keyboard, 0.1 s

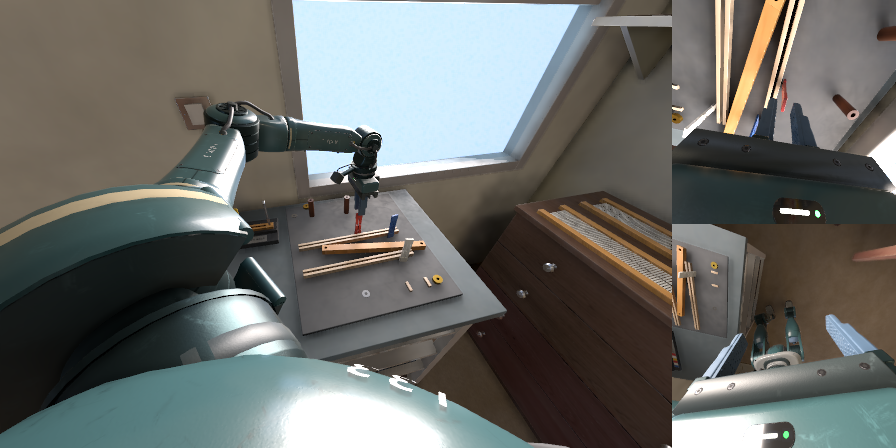R 363 76 56, 0 100 0, 68 0 -73, 110. L 73 426 543, 0 100 0, -31 0 95, 20. Base. Head 47 42. Camera 548, 0 67 74, 100 0 0

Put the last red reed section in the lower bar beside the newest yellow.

L> f5
